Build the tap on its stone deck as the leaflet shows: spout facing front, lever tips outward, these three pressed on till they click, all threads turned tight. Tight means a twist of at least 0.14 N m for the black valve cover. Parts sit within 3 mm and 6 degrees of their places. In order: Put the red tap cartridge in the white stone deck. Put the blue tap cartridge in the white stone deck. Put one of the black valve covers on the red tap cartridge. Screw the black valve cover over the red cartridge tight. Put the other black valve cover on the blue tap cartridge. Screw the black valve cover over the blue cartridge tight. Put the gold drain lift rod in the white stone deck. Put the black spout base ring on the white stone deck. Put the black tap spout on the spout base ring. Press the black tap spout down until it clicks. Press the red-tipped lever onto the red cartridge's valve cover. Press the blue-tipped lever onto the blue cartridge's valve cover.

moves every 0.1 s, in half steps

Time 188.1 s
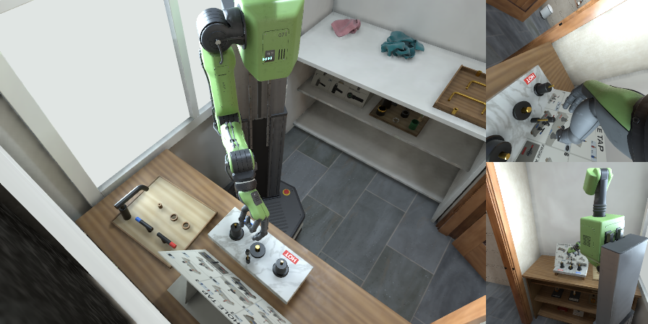C552 R496732362465586462573499431045t515516624i524576625m506576625r490540566e480713462

B500500450
R500500500 B500500443
B500500437
R498500501 B500500432
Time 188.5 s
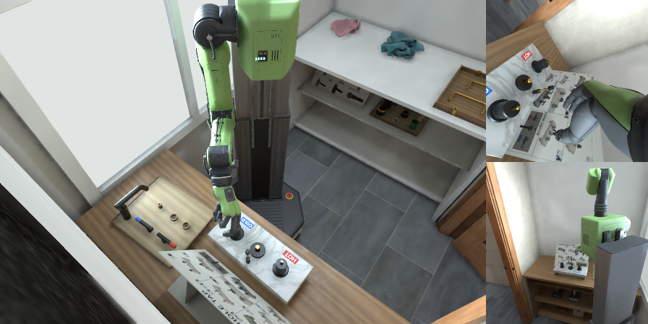C552 R473732367459586469560499420046t515516625i524577625m506577625r490540566e474713468

B500500428
B500500424
B500500421
B500500420
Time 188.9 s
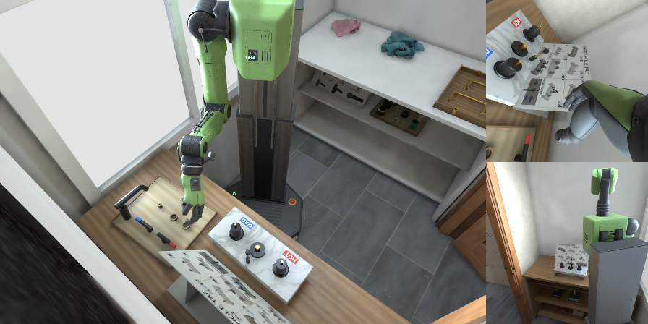C552 R444732379453586479539499408046t515516625i524577625m506577625r490540566e469713478

B500500420
B500500420
B500500422
B500500424
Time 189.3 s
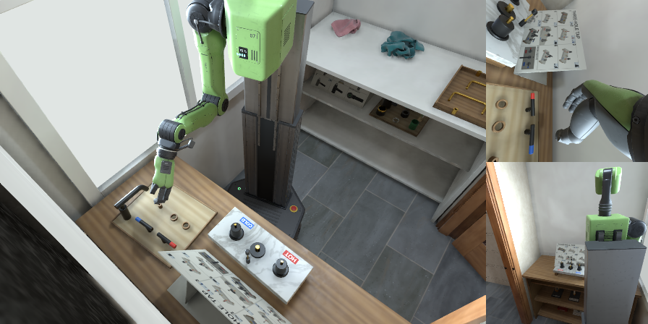C552 R418732400449586491516499401046t515516625i524577625m506577625r490540566e466713489

B500500428
B500500433
B500500439
B500500445
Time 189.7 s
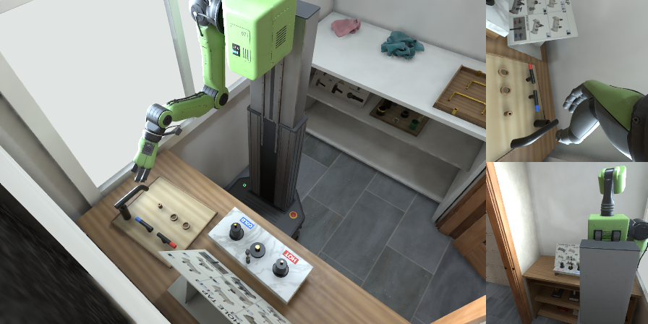C552 R400732422449586502495499400046t515516625i524577625m506577625r490540566e465713499

B500500452
B500500460
R501500498 B500500468
B500500477
